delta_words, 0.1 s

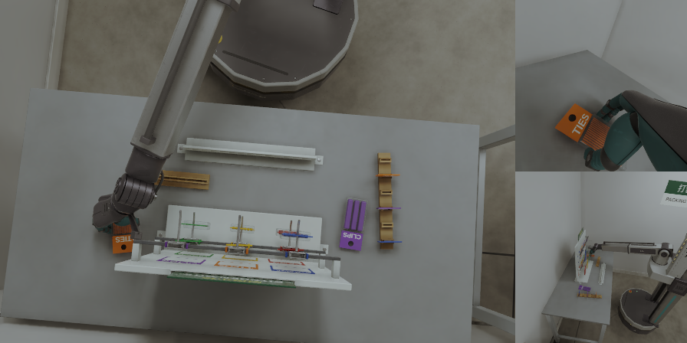R -346 1299 -8, 13 96 -25, -99 10 -11, 54, tips 15 11 122, 24 80 123, 6 80 123, -9 31 78, -18 32 70. Base. Camera 2066, 0 99 10, 100 0 0

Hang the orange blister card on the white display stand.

R right 8 up 24 away 6 tipnear 3 cw 1 close 16t501512499i499493500m500494499r501499497l502499496 B500500500
